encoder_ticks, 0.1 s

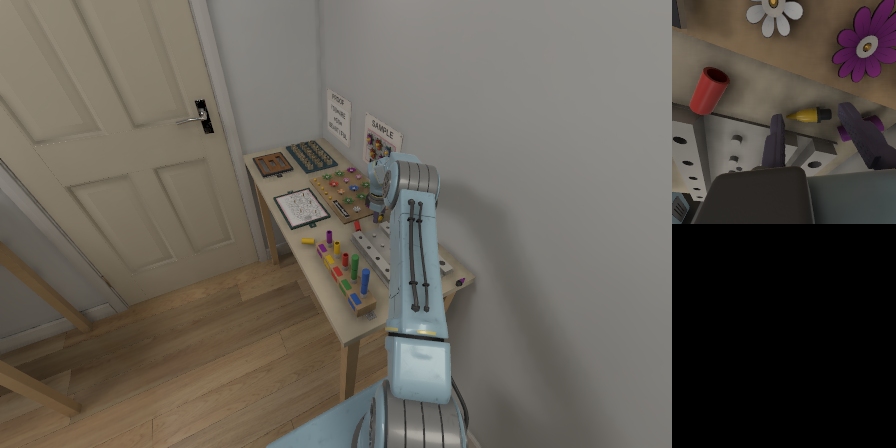R joints 34 62 9 61 -28 67 -75, 642 -331 0, 0 0 -100, 53 -84 1, 54. Torso joints 492. Camera 15 147 664, 67 -34 -66, -45 -89 0
2432,2756,2152,2743,1729,2809,1197,54,492

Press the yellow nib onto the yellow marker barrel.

2432,2742,2149,2749,1739,2812,1224,54,491
